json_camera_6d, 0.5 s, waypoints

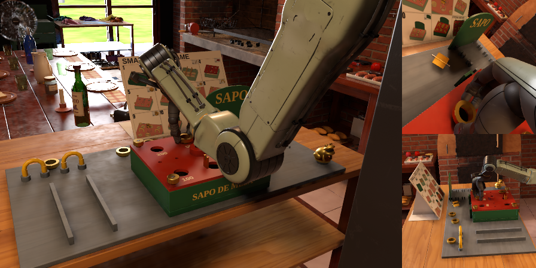R -45 2 1034, -3 92 40, 65 -29 71, 37, tips 20 26 148, 31 83 150, 7 82 150, -13 52 68. Base. Camera 522, 3 -92 -39
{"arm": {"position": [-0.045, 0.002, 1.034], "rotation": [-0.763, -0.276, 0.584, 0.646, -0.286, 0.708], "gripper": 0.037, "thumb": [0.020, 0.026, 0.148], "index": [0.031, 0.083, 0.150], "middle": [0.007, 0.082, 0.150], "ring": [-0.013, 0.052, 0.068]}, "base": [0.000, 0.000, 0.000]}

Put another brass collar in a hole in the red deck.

{"arm": {"position": [-0.045, 0.003, 1.035], "rotation": [-0.763, -0.277, 0.584, 0.645, -0.286, 0.708], "gripper": 0.023, "thumb": [0.020, 0.032, 0.147], "index": [0.030, 0.079, 0.150], "middle": [0.007, 0.079, 0.149], "ring": [-0.013, 0.052, 0.068]}, "base": [0.000, 0.000, 0.000]}
